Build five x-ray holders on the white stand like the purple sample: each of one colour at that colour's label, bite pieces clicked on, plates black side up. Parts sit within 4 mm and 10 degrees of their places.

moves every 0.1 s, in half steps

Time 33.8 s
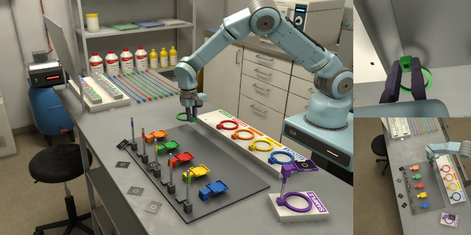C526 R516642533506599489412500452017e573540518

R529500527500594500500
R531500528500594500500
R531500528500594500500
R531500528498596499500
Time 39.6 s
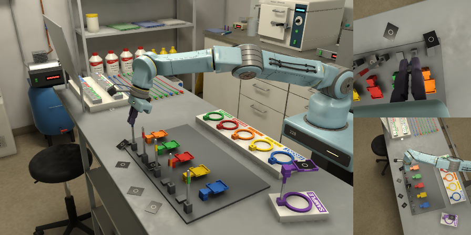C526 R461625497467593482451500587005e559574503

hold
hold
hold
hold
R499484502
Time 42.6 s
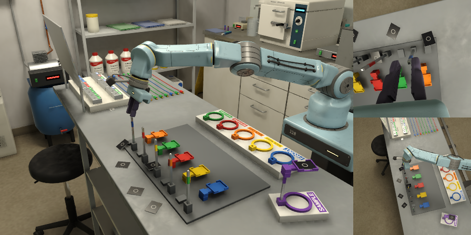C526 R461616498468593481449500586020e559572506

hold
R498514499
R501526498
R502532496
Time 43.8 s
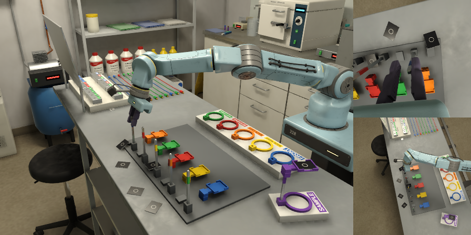C526 R461625497468593481449500586020e559574503

hold
hold
hold
hold
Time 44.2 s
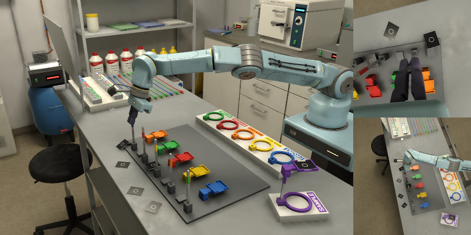C526 R461625497468593481449500586005e559574503

hold
hold
hold
hold
R502484501
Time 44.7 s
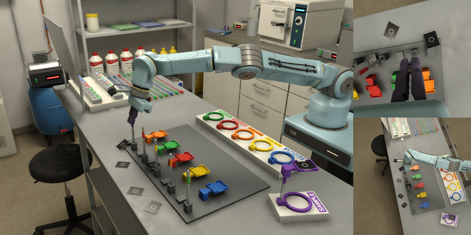C526 R461625497468593481449500586005e559574503

R502466501
R500444500
R504438500
R522454495
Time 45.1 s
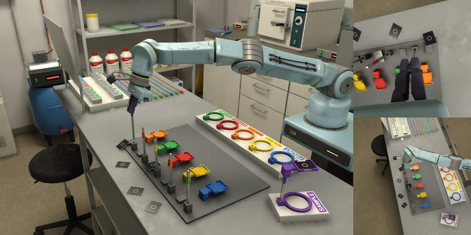C526 R462613497468593481449500586005e560570505

R544480487
R560494480
R569498479
R576500480
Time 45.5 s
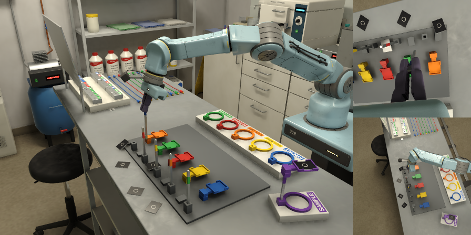C526 R475612493467593481449500586005e571556494

R586500476e572438445
R599500473
R611498470
R624498467
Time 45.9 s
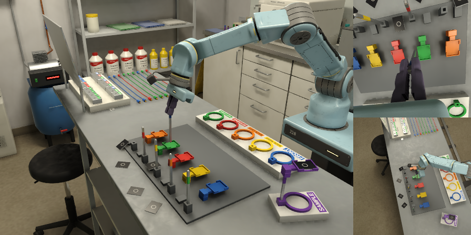C526 R498612486467593481449500586005e588541483

R631500466
R632500464502502501500
R632500464
R632500463
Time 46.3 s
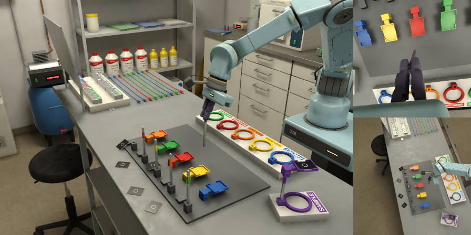C526 R527612478467592481449499586005e612527479

R632500463
R632500464
R629498465501502498500
R626498466e594460535
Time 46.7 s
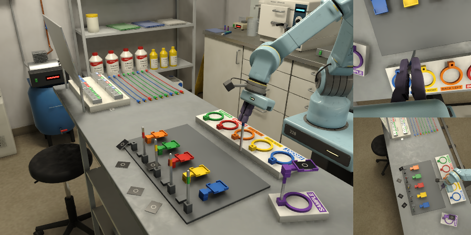C526 R556612471467593482450499586005e635517481

R620500466e577460552
R599500472e570476535
R572502478e557492509
R542506486e533498500
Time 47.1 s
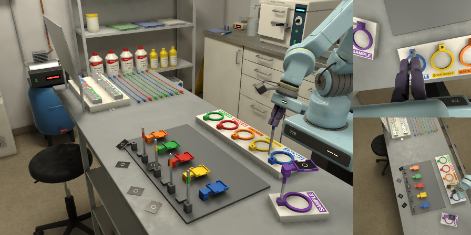C526 R575613465467593482450499586005e651511488

R518508495e510500498
Re501502498
hold
hold
R500500500
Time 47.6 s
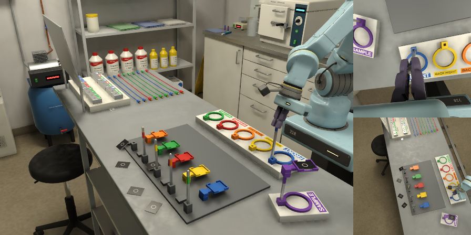C526 R576614465467593482450499586005e652511488

R501502498498502499500
R500506496
R500508496
R501510498
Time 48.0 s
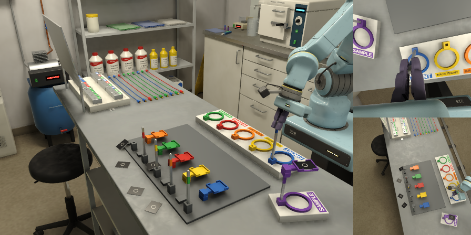C526 R576615464468593482451500587005e651512487

R500510500
R499512502
R499512502
R501510503
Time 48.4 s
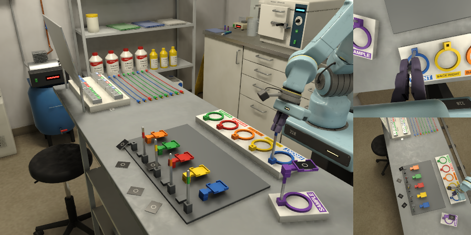C526 R576617464468593482450500587005e649512487

R500510500
R500512500
R500512500
R500510500
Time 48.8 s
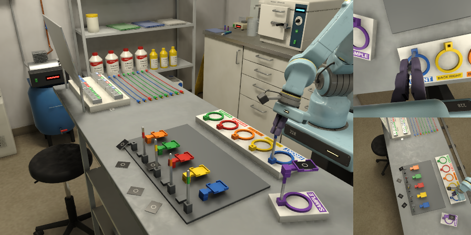C526 R576620464467593482451500587005e647512486

hold
hold
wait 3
R501500498
hold
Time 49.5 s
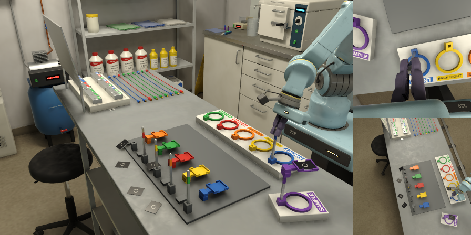C526 R576620464467593482450500587005e647513486

hold
R499502497
R499512497498500499500
R500520500
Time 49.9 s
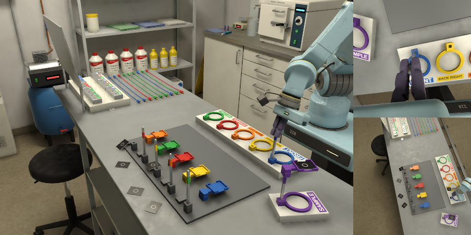C526 R576622464468593482451500587005e646513485

R500520500
R500518500500500500510
R500510500500500500509
hold
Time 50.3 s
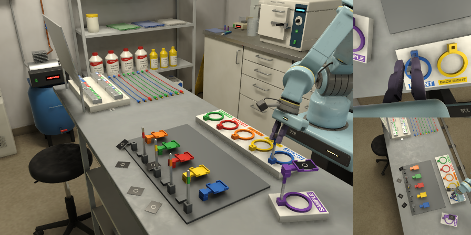C526 R576625464467593482451500587013e642514485

R502500501
hold
hold
hold
